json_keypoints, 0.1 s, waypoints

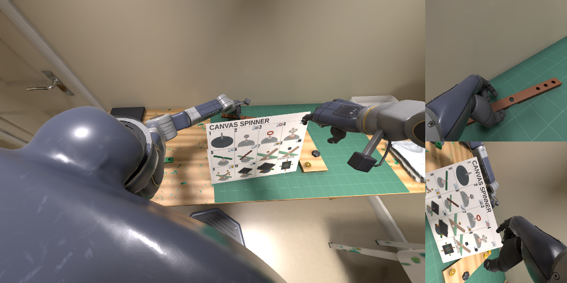R 481 -78 334, 38 -13 -92, 31 95 0, 47, tips 15 5 124, 14 89 125, 6 44 74, -10 40 66, -21 39 59. L 683 242 35, 19 -35 -92, -91 -42 -3, 22, tips 15 -21 124, 15 -72 125, 7 -43 74, -10 -40 66, -21 -39 60. Base. Head 34 57. Camera 92 39 676, 44 30 -84, 56 -83 0
{"right": {"points": [435.3, -62.7, 443.5, 470.5, -109.5, 333.6, 491.5, -46.3, 333.6], "thumb": [14.7, 4.6, 124.4], "index": [14.5, 89.0, 125.3], "middle": [6.1, 43.5, 74.1], "ring": [-9.9, 40.1, 65.7], "little": [-21.0, 38.9, 59.5]}, "left": {"points": [659.9, 283.5, 145.2, 664.1, 233.1, 34.4, 702.0, 250.5, 35.8], "thumb": [15.4, -21.2, 124.2], "index": [14.9, -72.5, 125.4], "middle": [6.7, -43.3, 73.6], "ring": [-10.0, -40.2, 65.8], "little": [-21.1, -39.2, 59.6]}, "base": [0.0, 0.0, 0.000], "head": [0.596, 1.000]}

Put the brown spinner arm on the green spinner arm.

{"right": {"points": [435.6, -63.0, 443.2, 471.1, -110.4, 333.5, 492.2, -46.2, 333.5], "thumb": [14.7, 4.9, 124.4], "index": [14.5, 88.3, 125.3], "middle": [6.1, 43.6, 73.8], "ring": [-10.0, 40.1, 65.2], "little": [-20.9, 39.0, 58.6]}, "left": {"points": [659.8, 282.3, 128.5, 664.6, 232.6, 17.4, 702.4, 250.3, 18.9], "thumb": [15.5, -21.2, 124.2], "index": [14.9, -72.7, 125.3], "middle": [6.6, -43.4, 73.7], "ring": [-10.1, -39.8, 65.0], "little": [-21.2, -39.1, 59.4]}, "base": [-0.2, 0.0, 0.000], "head": [0.592, 0.996]}
